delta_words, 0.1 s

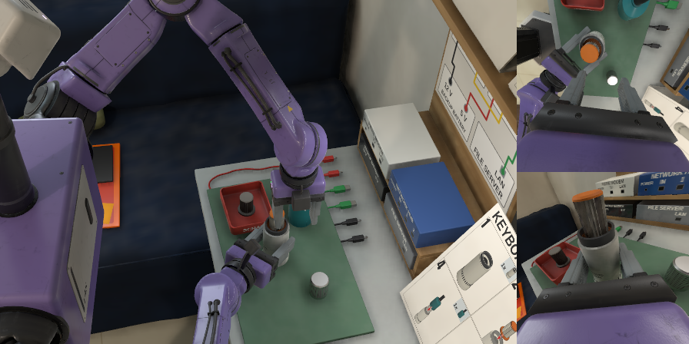R 48 1239 913, 55 19 81, 83 0 -56, 55. L 81 1126 878, 0 100 0, 99 0 14, 60. Camera 1314, 1 75 66, 100 -1 0

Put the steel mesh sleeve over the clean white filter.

R right 1 close 10 L right 40 down 38 near 42 cw 2
